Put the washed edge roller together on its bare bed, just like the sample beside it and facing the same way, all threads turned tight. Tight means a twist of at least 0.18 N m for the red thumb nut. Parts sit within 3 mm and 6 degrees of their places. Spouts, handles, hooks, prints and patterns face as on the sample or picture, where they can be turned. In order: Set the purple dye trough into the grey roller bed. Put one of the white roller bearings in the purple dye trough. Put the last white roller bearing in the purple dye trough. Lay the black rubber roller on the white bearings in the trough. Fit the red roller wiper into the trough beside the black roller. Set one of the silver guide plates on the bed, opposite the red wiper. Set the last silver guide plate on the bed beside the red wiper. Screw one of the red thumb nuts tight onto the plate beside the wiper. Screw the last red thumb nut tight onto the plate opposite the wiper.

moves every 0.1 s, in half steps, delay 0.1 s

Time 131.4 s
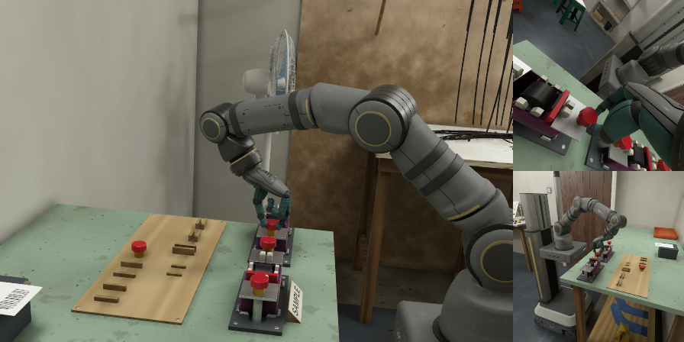C517 R517595489500600499595500470007t510526603i513554604m505538552e554533452

R504498515502434501500t501499500i500501500
R502498511500406500500t503499500i500501500
R500498507500384500500t504497500i500503500
R499500504500382500500t506492500i501507500m500499504
R499498502501396498500t507491500i501508500m500498506
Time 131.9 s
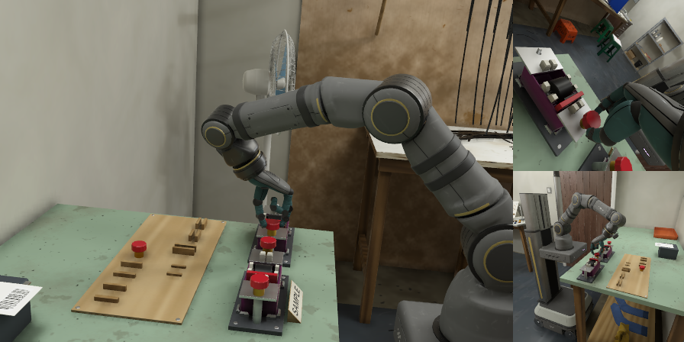C517 R517595491499600499595501531016t510520604i512560605m505538553e560526446

R500498500501428498500t505493501i500505501m500500506
Rt501497501i500501501m500500505
R500500500500482500500t499500501m500500505
hold
hold
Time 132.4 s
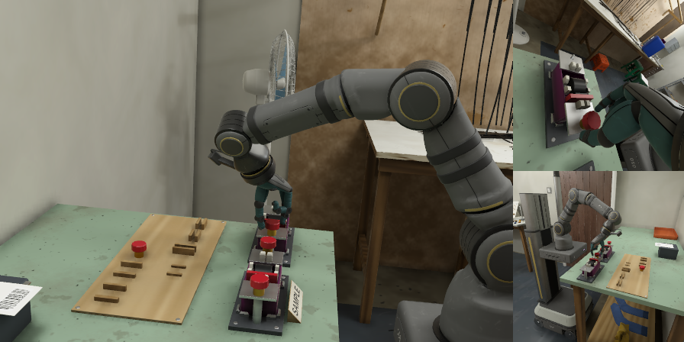C517 R517595491500600500580500559024t513514605i513564606m505537561e565522443

hold
R500500500500504500500t500505500i500494500
R500500500500506500500t500510500i500489500
R499500502500514500500t500503499i500496499
R499498502500524500500t501511498i501489497m500500499
R499498502500540500500t501517495i502483494m500500497
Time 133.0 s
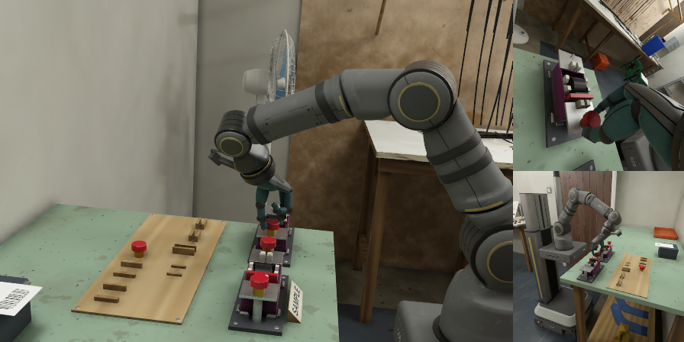C517 R517595491500600500583500556015t513520604i513558606m505537562e564523443

R500500500500558500500t502523493i503477492
R500500500500570500500m500500497
R500500500500576500500t504522493m500500497
R499500497500574500500
R499500497500572500500t508522493m500500497
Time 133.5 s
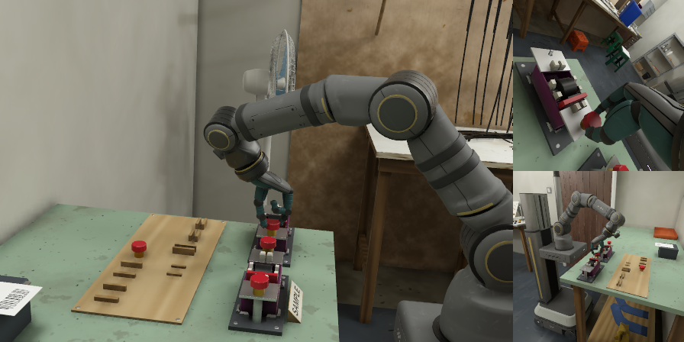C517 R517595491500600500597500523011t508522604i513555605m506537558e559527446

R499500494500564500500t511523493
R498500496500558500500
R497500498500550500500t513522493i503481493m500500498
R497500498500542500500
R497500501500530500500t515521493m500500498
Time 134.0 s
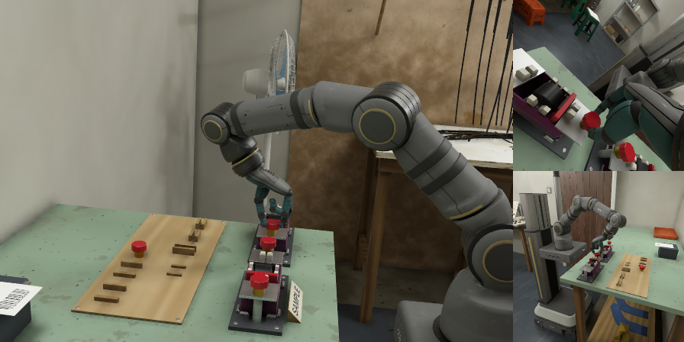C517 R518594491500600500598500481009t505524603i513554605m506537555e555532451

hold
hold
Rt516521492m500501499
hold
hold
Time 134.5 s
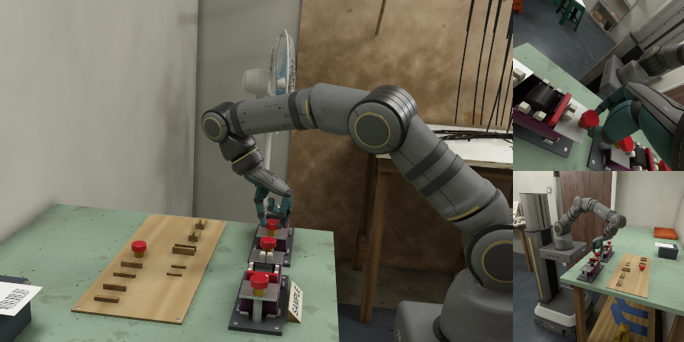C517 R517595490500600500595500469008t507525603i513555605m506538553e554534452

Rt508510497i501490497
R500498507500500500500t499500500i500499500m500499500
R500494507500494500500t500499500i500501500
R501492506499488502500t501498500i500501500
R501486503499476502500t502498500i500501500
R499480502500464500500t501497500i500501500
R496474499500456500500t503490501i500508500m500500504
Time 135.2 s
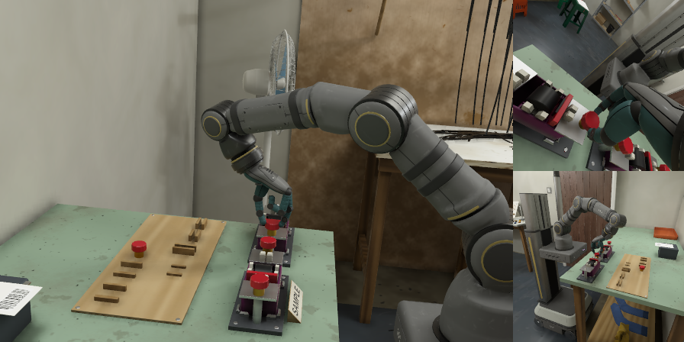C517 R517594491500600500596500474013t506522603i512558605m506537553e554533452

R488472499500450500500t505491501i501509500m500500505
R472474498500444500500t505493501i500506500m500500505e506490487
R456480497500436500500m500500505
R442486496500424500500t502499500m500500505
R436492495500414500500
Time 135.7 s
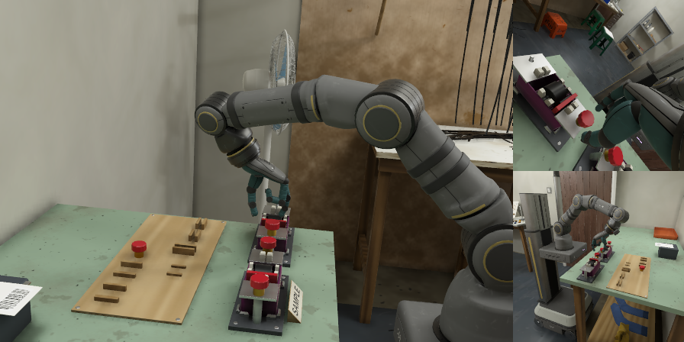C517 R514589491500600500600500508025t511513604i512566605m506537558e556531449

R431494494500406500500t501500500
R429494495502402501500
R426496495502400501500
R422498493502400501500
R420498493500400500500
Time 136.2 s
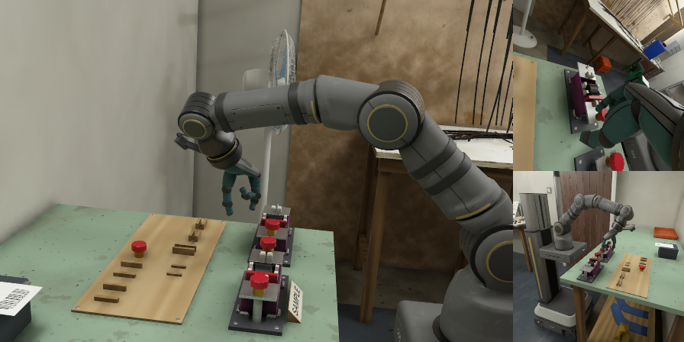C517 R500588490500600500575500566026t512513604i512565605m506537562e555530444

R420498493500400500500
R419498495500400500500
R418498492500400500500
R417500494502400501500
R417502494502400501500
